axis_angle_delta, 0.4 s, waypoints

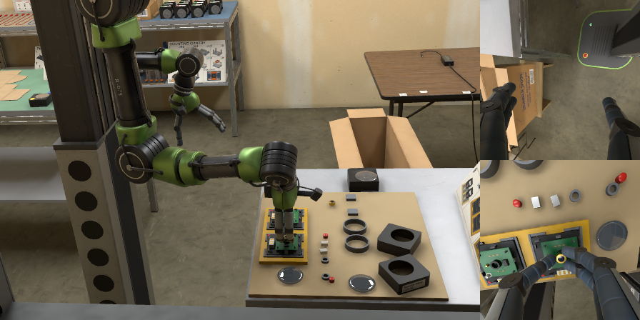R 424 -263 990, 1 0 -100, -6 -100 0, 9, tips 0 -14 145, 12 11 147, -12 12 146. L 137 220 1031, 34 0 -94, -94 0 -34, 126, tips 0 75 145, 12 -74 147, -12 -74 147. Base. Camera 489 -1396 1762, -13 88 -45, 99 11 -6

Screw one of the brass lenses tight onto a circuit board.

right position: 0.0 0.0 0.0; rotation: 0.01 0.01 -1.00 51.8; gripper: 0.0; thumb: 0.0 0.6 -0.3; index: 0.0 -0.5 -0.3; middle: 0.0 -0.6 -0.2
left position: -0.1 0.0 0.0; rotation: -0.24 -0.97 0.00 0.1
base: 0.0 0.0 0.0
